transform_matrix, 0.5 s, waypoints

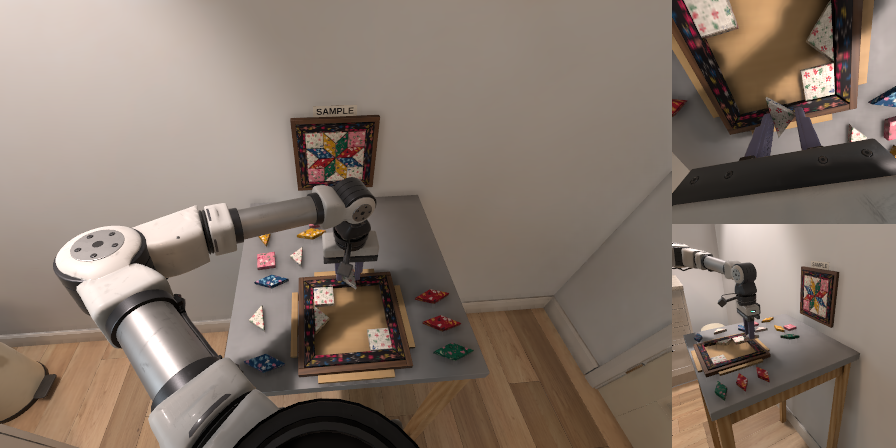R 658 -66 58, 0 1 -100, 0 100 1, 31. Base. Head -4 46. Camera 250 -6 645, 70 -5 -72, -8 -100 0
matrix: -1.000 0.004 0.001 0.658 0.004 1.000 0.011 -0.066 -0.001 0.011 -1.000 0.058; gripper: 0.031
base: 0.000 0.000 0.000
head: -0.077 0.799

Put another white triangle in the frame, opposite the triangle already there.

matrix: -1.000 0.004 -0.005 0.579 0.004 1.000 0.008 -0.124 0.005 0.008 -1.000 0.047; gripper: 0.027
